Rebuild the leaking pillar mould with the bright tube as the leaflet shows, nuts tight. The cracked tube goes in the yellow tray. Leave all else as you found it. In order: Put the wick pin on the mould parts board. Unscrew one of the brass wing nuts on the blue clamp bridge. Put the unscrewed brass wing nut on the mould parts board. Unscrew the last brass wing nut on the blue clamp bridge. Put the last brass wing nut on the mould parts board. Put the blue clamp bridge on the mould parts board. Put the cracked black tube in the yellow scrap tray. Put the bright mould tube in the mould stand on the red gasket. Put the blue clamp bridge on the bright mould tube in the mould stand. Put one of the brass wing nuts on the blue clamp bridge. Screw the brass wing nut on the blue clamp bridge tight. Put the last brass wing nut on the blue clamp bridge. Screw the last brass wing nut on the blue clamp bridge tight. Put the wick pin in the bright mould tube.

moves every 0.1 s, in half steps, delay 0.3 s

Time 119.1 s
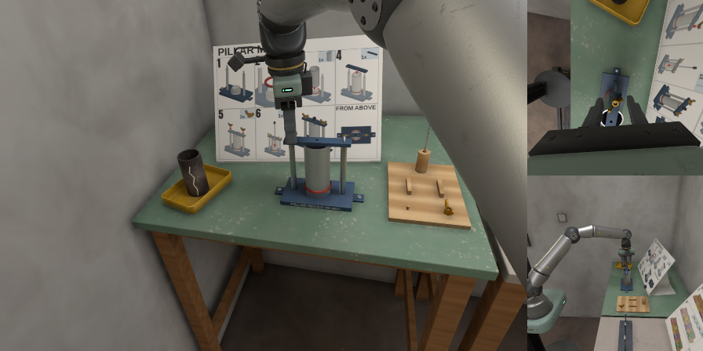C535 R504576396500600500492500600042e524503309

R501500501500382500500
R500500500501384499500
R500500500500384500500
R500500500499384499500
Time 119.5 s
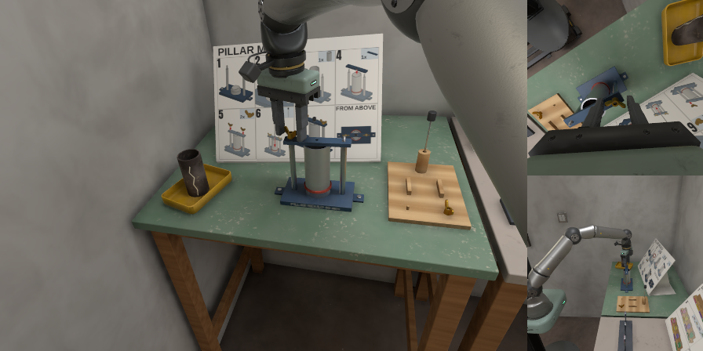C535 R504576397500600500417500556042e529502311

R500500500500384500500
R499500499500382500500
R500500500500382500500
R500500500500384500500
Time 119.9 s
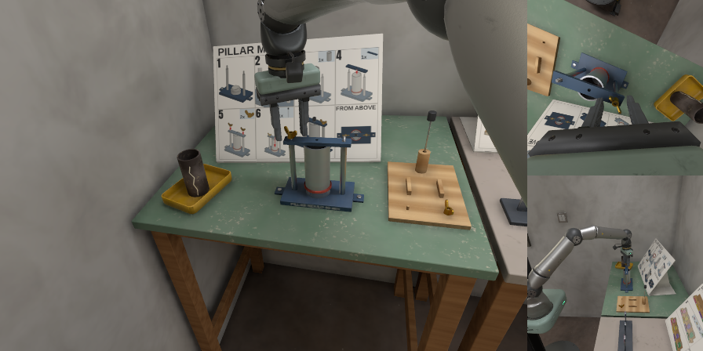C535 R504576397500600500405500470042e534502312

R500500500500384500500
R500502500500384500500
R500502500500384500500
R500500500500382500500
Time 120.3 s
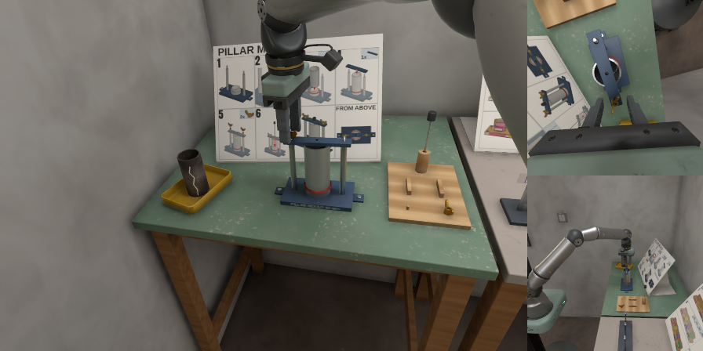C535 R504576396500600500464500407042e539503314

R500498500500382500500
R500500500500384500500
R500500500500384500500
R500500500500382500500
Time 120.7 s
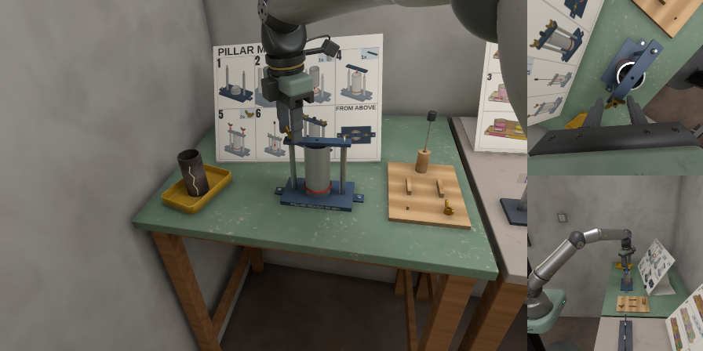C535 R504576396500600500551500414042e544505316

R500500500500382500500
R500502500500392500460
R500500500500434500460
R500498500500476500470
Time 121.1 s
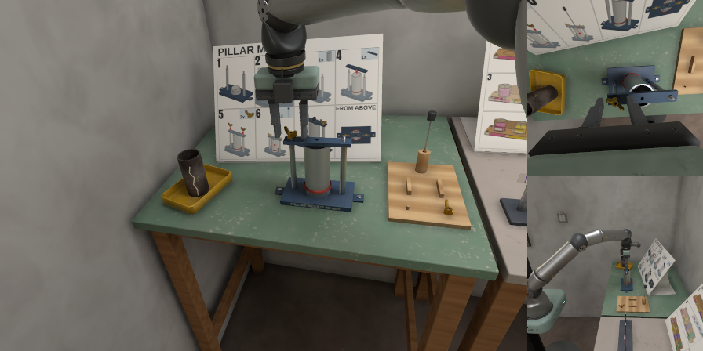C535 R504576396500600500599500486042e548507318

hold
R500500500500510500500
R500500500500552500500
R500500500500594500500
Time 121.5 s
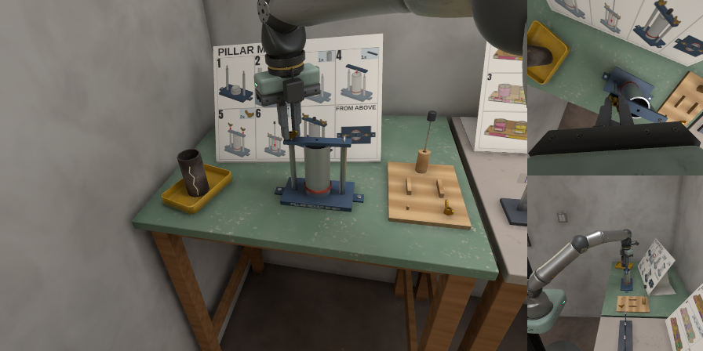C535 R504576396500600500596500527012e551508319

R500500500500614500500
R500500500500616500500
R500500500500616500500
R500500500500618500500
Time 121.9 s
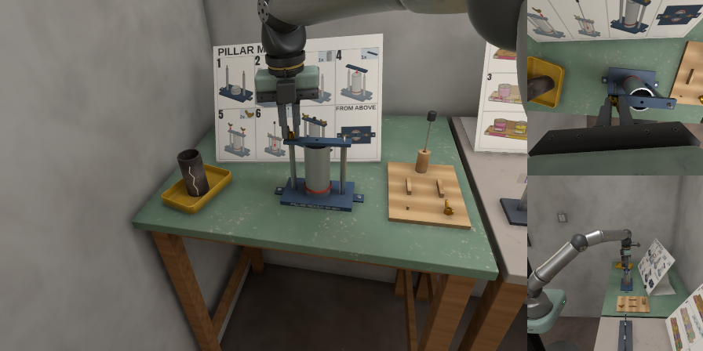C535 R504576396500600500598500479012e549507318

R500500500500618500500
R500500500500616500500
R500500500500616500500
R500500500500618500500
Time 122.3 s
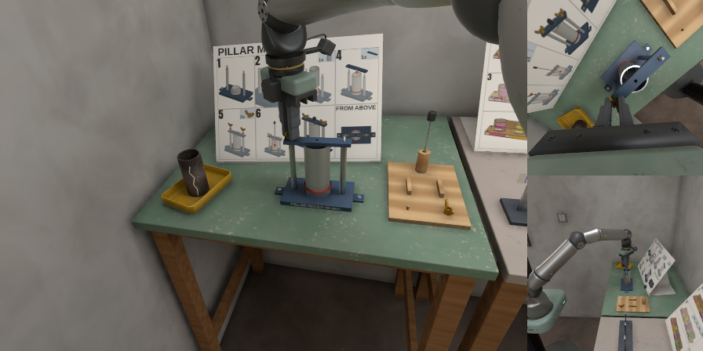C535 R504576396500600500544500410012e544505316

R500500500500618500500
R500500500500618500500
R500500500500616500500
R500500500500616500500
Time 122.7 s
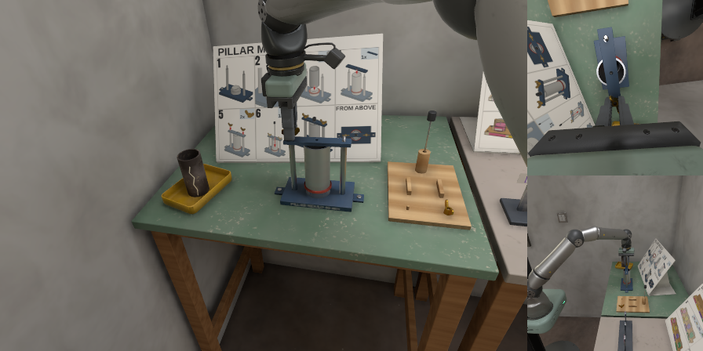C535 R504576396500600500457500410012e539503314

R500500500500616500500
R500500500500618500500
R500500500500618500500
R500500500500616500500
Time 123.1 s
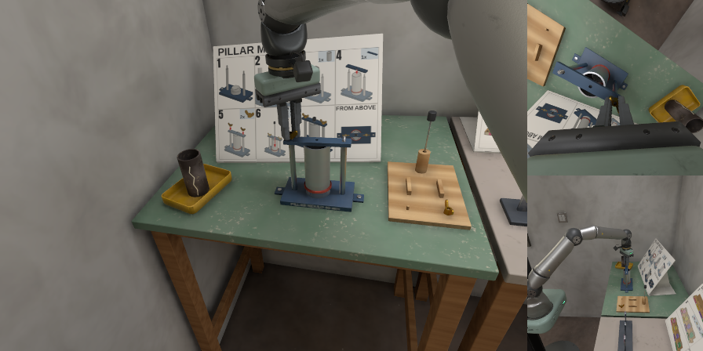C535 R504576396500600500403500477012e534502312

R500500500500616500500
R500500500500618500500
R500500500500618500500
R500500500500618500500
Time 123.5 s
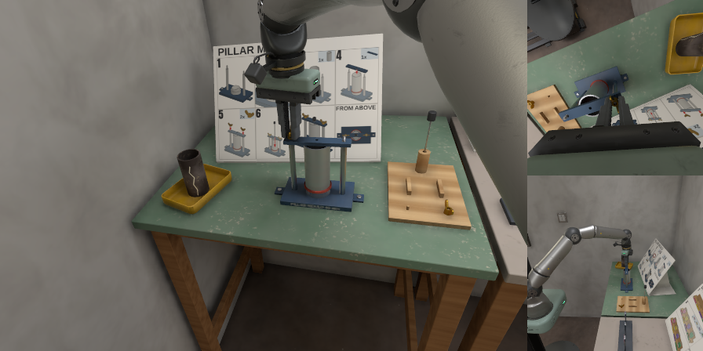C535 R504576396500600500421500561012e530502311

R500500500500618500500
R500500500500616500500
R500500500500616500500
R500500500500618500500
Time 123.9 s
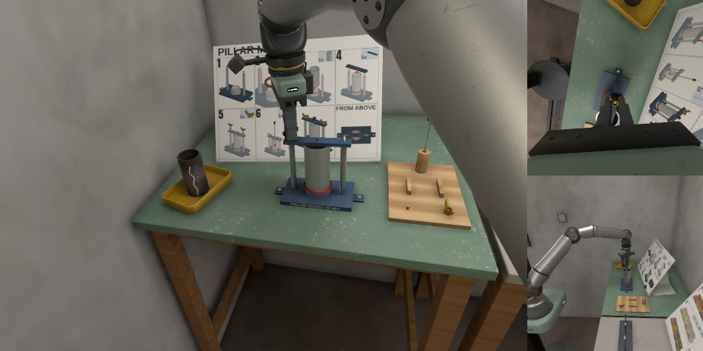C535 R504576396500600500499500600012e524503309

R500500500500618500500
R500500500500608500500
R500500500500566500500
R500500500500524500500
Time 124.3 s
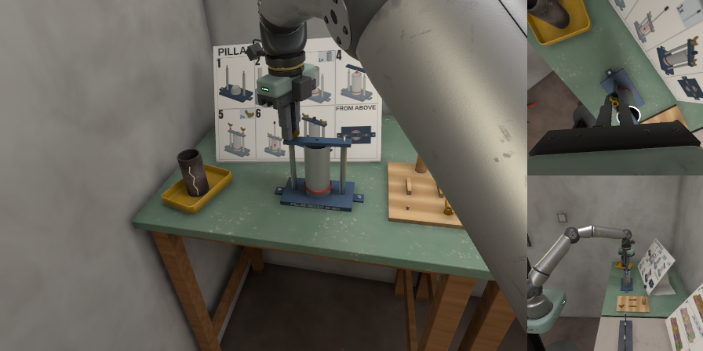C535 R504576396500600500578500563012e520504308

hold
hold
R500500500500498500530
hold
